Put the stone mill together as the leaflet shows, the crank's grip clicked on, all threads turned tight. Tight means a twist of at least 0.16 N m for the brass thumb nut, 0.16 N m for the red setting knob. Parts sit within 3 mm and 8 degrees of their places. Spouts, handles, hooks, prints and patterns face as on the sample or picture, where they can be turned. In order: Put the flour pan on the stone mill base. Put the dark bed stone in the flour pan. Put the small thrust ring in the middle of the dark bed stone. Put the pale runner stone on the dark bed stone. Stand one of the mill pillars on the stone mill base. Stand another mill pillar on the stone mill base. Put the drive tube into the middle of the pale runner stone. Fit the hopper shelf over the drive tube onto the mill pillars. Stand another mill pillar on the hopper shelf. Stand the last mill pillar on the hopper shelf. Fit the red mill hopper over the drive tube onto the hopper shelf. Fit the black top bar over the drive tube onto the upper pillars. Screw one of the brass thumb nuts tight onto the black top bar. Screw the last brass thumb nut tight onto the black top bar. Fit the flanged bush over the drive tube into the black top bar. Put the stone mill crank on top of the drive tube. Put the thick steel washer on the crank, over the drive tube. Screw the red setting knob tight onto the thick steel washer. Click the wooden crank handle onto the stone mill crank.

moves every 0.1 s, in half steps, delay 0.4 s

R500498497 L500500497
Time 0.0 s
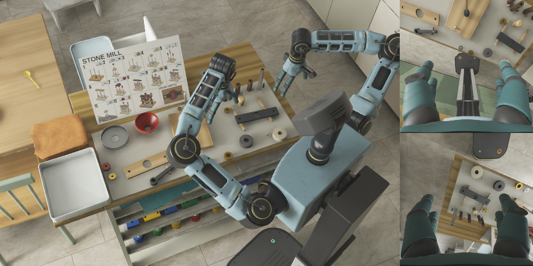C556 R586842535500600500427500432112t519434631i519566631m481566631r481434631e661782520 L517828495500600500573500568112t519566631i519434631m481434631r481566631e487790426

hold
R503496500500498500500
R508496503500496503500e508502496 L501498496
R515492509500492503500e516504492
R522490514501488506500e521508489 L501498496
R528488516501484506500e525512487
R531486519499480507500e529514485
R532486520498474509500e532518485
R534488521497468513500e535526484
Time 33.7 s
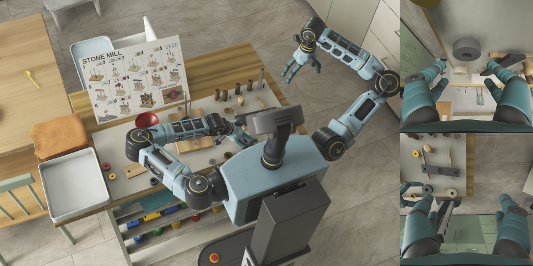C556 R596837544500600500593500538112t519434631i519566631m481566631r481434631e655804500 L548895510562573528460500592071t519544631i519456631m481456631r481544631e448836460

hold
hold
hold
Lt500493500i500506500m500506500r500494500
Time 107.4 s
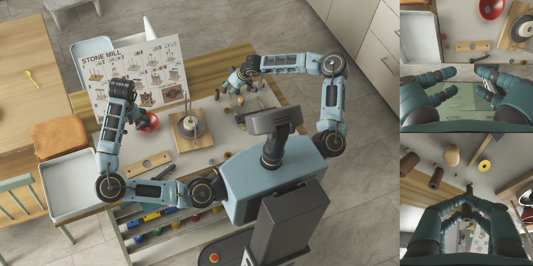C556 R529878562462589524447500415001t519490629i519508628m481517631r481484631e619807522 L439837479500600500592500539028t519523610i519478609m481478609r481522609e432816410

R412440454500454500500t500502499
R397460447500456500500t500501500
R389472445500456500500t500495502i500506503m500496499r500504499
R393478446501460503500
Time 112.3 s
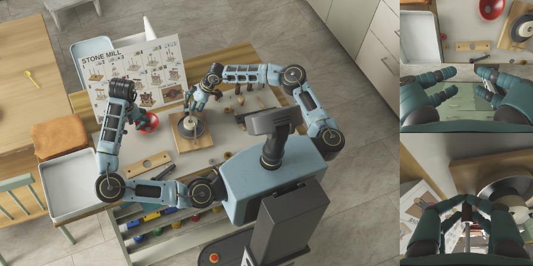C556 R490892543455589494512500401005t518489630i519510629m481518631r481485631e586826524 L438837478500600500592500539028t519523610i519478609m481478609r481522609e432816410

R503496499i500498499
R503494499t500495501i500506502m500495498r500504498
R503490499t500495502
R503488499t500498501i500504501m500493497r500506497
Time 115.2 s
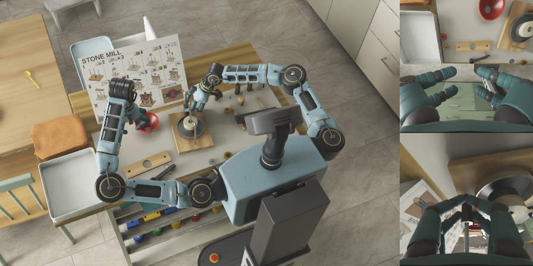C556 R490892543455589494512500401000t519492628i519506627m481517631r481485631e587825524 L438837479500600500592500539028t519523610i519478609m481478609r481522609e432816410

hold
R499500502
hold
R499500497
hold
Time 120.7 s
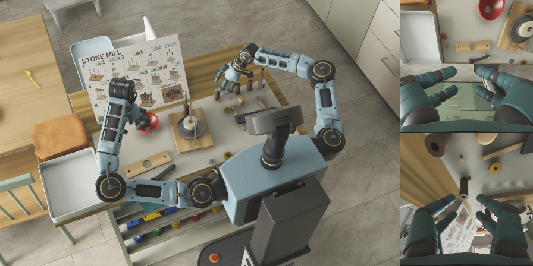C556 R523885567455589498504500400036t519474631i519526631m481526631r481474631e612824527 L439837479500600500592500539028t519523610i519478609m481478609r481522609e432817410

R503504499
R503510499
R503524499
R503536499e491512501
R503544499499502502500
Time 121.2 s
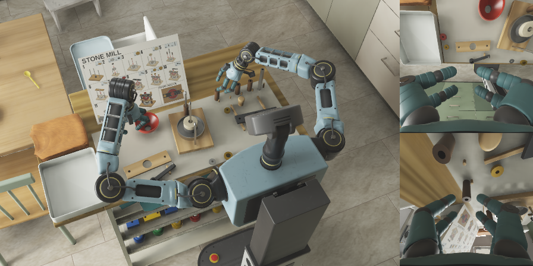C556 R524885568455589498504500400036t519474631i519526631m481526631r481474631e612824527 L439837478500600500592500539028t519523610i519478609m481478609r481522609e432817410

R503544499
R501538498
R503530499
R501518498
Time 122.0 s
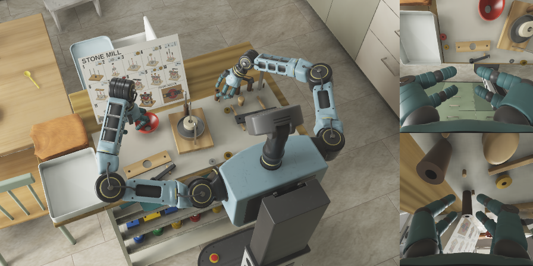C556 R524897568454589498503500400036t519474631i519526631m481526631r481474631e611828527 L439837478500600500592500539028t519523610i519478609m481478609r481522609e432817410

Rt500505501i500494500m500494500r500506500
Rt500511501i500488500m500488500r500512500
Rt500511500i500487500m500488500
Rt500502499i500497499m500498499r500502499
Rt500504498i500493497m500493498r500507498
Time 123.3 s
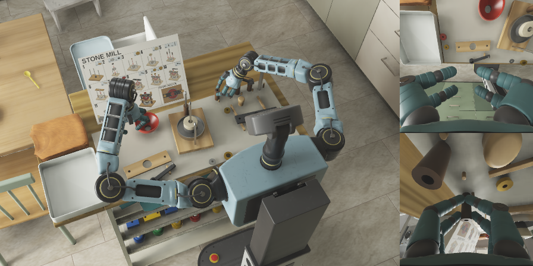C556 R524898568454589498503500400000t519490628i519505627m481516630r481484630e611829527 L439837478500600500592500539028t519523610i519478609m481478609r481522609e432817410

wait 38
R503496499
R503492499
R503482499
R501472498
R501460498
R503454499
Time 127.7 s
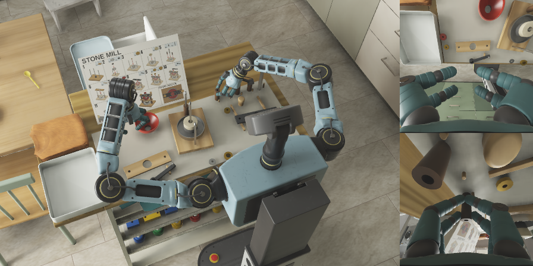C556 R524897568454589499503500400000t519491628i519505627m481516630r481484630e611828527 L439837478500600500592500539028t519523610i519478609m481478609r481522609e432817410

R503458499
R503470497
R503482499
hold
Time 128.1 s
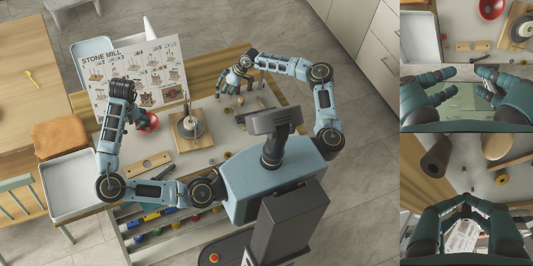C556 R524891568454589499503500400000t519491628i519505627m481516630r481484630e612826527 L439837478500600500592500539028t519523610i519478609m481478609r481522609e432817410

hold
hold
hold
hold
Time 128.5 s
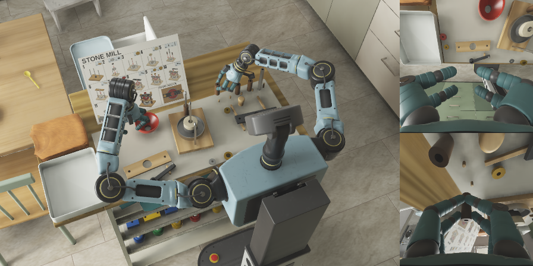C556 R524887568454589499503500400000t519491628i519505627m481516630r481484630e612824527 L439837478500600500592500539028t519523610i519478609m481478609r481522609e432817410

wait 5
R500490492
R497476484
R492452470
R486432456
R481412440
R476404428500502500500
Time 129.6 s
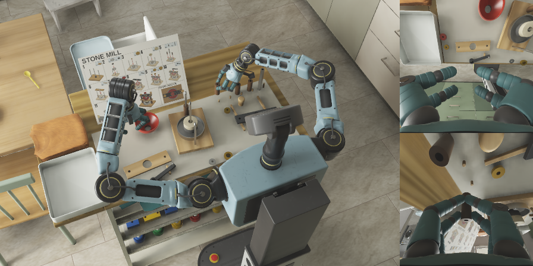C556 R523886567454589499503500400000t519491628i519505627m481516630r481484630e613823527 L439837479500600500592500539028t519523610i519478609m481478609r481522609e432817410

R472408416
R468422406e495444484
R462438394
R458450384
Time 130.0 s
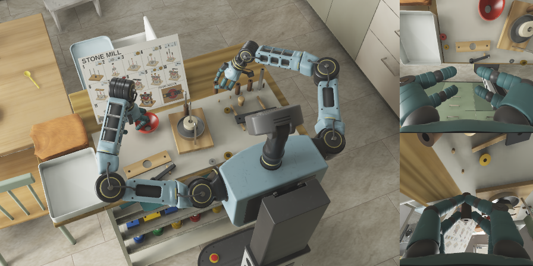C556 R520873558454589499502500400000t519490628i519505627m481516630r481484630e614816525 L439837478500600500592500539028t519523610i519478609m481478609r481522609e432817410

R458456378498502499500
R459460376
R459462376
R458462378
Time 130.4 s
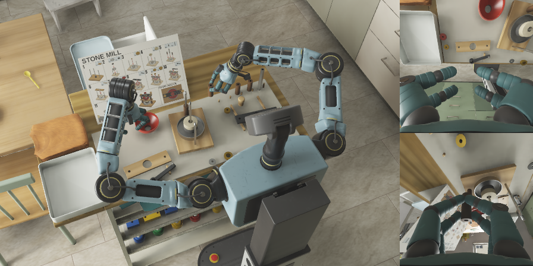C556 R514861541454589500501501400000t519490628i519505627m481516630r481484630e613806522 L439837478500600500592500539028t519523610i519478609m481478609r481522609e432817410

R460464387499500502500
R466468401
R475476425
R486484450
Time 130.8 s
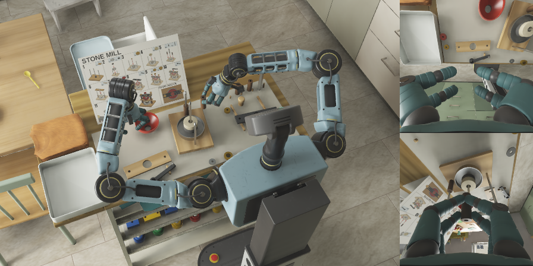C556 R507855522455589500500500400000t519490628i519505627m481516630r481484630e609800520 L438837478500600500592500539028t519523610i519478609m481478609r481522609e432817410

R494492473
hold
hold
hold
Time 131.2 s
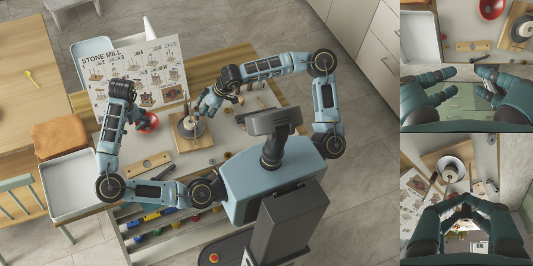C556 R501850506455589501500501400000t519490628i519505627m481516630r481484630e602793515 L438837478500600500592500539028t519523610i519478609m481478609r481522609e432817410

R503498499500502500500
hold
hold
hold
hold
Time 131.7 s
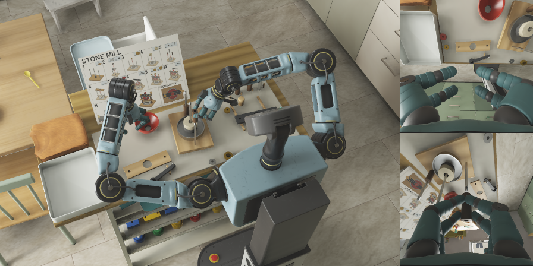C556 R500850504454589500500500400000t519490628i519505627m481516630r481484630e601793515 L438837478500600500592500539028t519523610i519478609m481478609r481522609e432817410

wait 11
R503502499
R503506499
R503510499
R503514499
R503516499
R503518497
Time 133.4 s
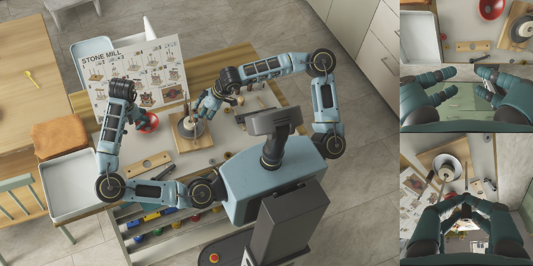C556 R500850504455589500499500400000t519490628i519505627m481516630r481484630e601793515 L438837478500600500592500539028t519523610i519478609m481478609r481522609e432817410

R505520497
R505522497
R504528499
R503536499
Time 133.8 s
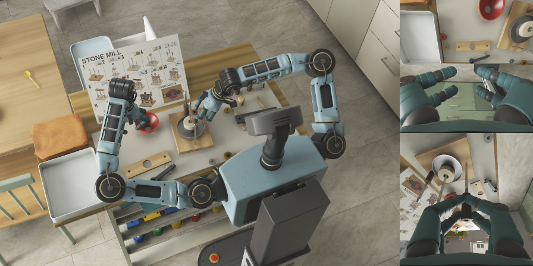C556 R500852504454589501499500400000t519490628i519505627m481516630r481484630e600793515 L438837478500600500592500539028t519523610i519478609m481478609r481522609e432817410

R503550499
R503562499e486512506
R504572499e483514507
R504576499e481516507
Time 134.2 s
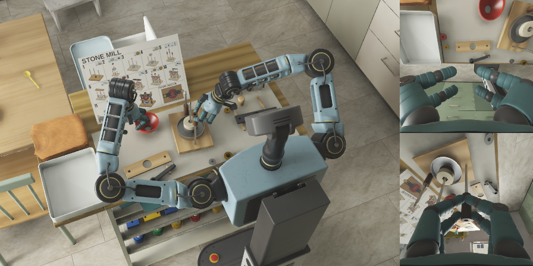C556 R500857504455589500499500400000t519490628i519505627m481516630r481484630e600794516 L438837478500600500592500539028t519523610i519478609m481478609r481522609e432817410

R504578499
R503578499m500488496
R503576499
R503572499
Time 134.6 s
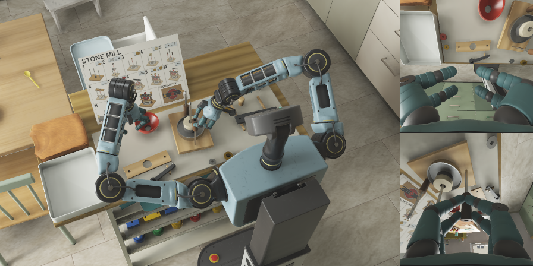C556 R500866504455589500499500400000t519490628i519505627m481516630r481484630e598796517 L438837478500600500592500539028t519523610i519478609m481478609r481522609e432817410

R503564499
R503554499
R503540499500500500500
R503528499
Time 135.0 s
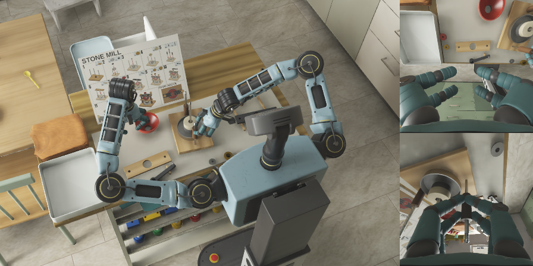C556 R500881504455589500499500400000t519490628i519505627m481516630r481484630e593801518 L438837478500600500592500539028t519523610i519478609m481478609r481522609e432817410

R503516499
R503510499
hold
hold
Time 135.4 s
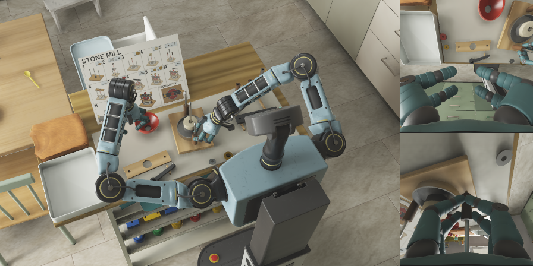C556 R500890504454589500499500400000t519490628i519505627m481516631r481484630e590804519 L439837478500600500592500539028t519523610i519478609m481478609r481522609e432817410

hold
hold
hold
hold
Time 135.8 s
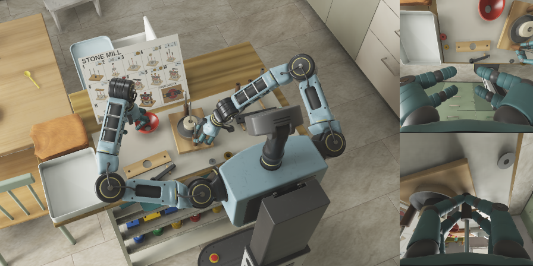C556 R500892504455589500499500400000t519490628i519505627m481516631r481484630e590804519 L438837478500600500592500539028t519523610i519478609m481478609r481522609e432817410

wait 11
Rt500499500i500501500m500490496r500510496
Rt500493502i500509503m500498499r500502499
Rt500486503i500518504m500507500r500493500
Rt500485503i500519504m500510501r500490501
Rt500490501i500514502m500510500r500490500
Rm500506500r500494500
Rm500502500
hold
hold
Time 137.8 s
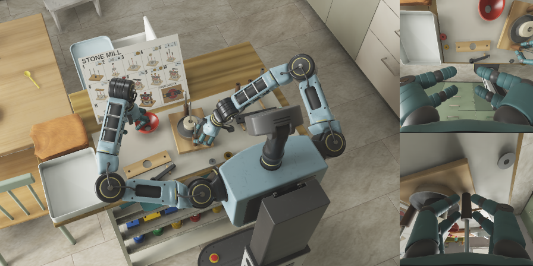C556 R500892504455589500499500400028t519477631i519521631m481522631r481478631e590804519 L438837478500600500592500539028t519523610i519478609m481478609r481522609e432817410

hold
R507496498
R513492498
R525486499
R537478501
R551468510500502500500
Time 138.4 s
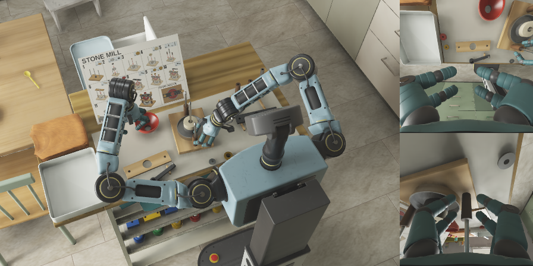C556 R500892504455589500499500400035t519474631i519526631m481526631r481474631e590804519 L438837478500600500592500539028t519523610i519478609m481478609r481522609e432817410

R561456521500504500500t500503500i500498500m500497500r500503500
R569444542501508498500t500508498i500488497m500488497r500511497e584476499
R573434560501512498500t500502500i500498500m500497500r500503500e598480495
R579434577499516497500t500509498i500485496m500485496r500514497e605490493
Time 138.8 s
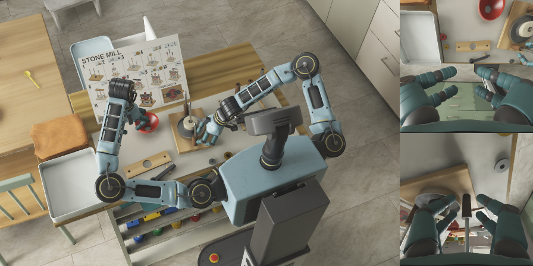C556 R505889505454589501499500400035t519474631i519526631m481526631r481474631e596802519 L438837478500600500592500539028t519523610i519478609m481478609r481522609e432817410

R584440587499518497500t500498501i500504501m500504501r500497501
R590454595499518497500t500497501r500496501
R594468602501518498500r500493502
R597482606501518498500i500504501m500504501
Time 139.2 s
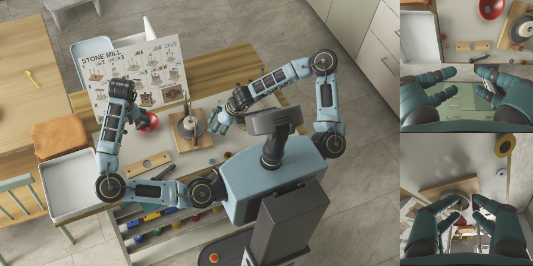C556 R517879514455589504493500400023t519480630i519519630m481519630r481481630e612798519 L439837478500600500592500539028t519523610i519478609m481478609r481522609e432817410

R598490608501520498500
R598496608501520498500
R598498610499520496500e562544488
R600498611499518496500e552542489
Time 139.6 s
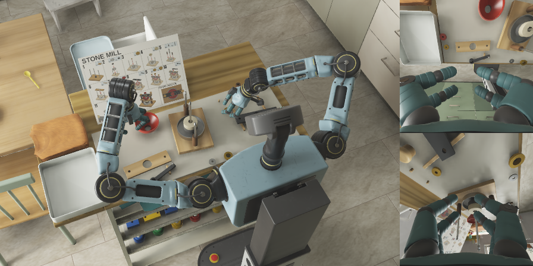C556 R530872529456589507484500401029t519477631i519522631m481522631r481478631e626800517 L439837478500600500592500539028t519523610i519478609m481478609r481522609e432817410

R600498611501518496500e543538488
R600498611501520498500e533526487
R598498608501520498500e521520492
R593498600501518498500e511514497
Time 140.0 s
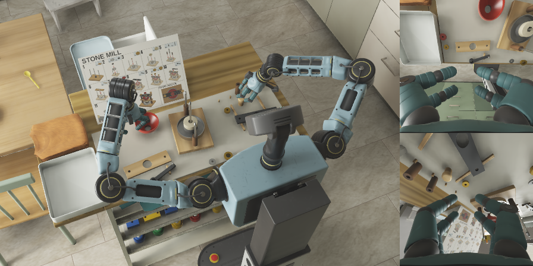C556 R549871550458590512472499404030t519477631i519523631m481523631r481477631e642809514 L439837478500600500592500539028t519523610i519478609m481478609r481522609e432816410

R582500588501516498500
R563500566501512496500
R543498545501510498500
R523498522
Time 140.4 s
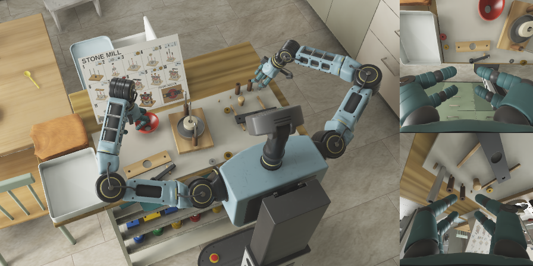C556 R565871569460590516462499408030t519477631i519523631m481523631r481477631e647813512 L439837479500600500592500539028t519523610i519478609m481478609r481522609e432817410

hold
R504500501
hold
hold
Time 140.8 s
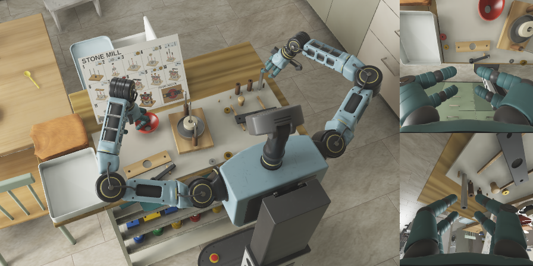C556 R574871578461590518456499410030t519477631i519523631m481523631r481477631e647814512 L439837479500600500592500539028t519523610i519478609m481478609r481522609e432817410

R498504499
R496508499
R493518502
R491528503501500498500
R491534503
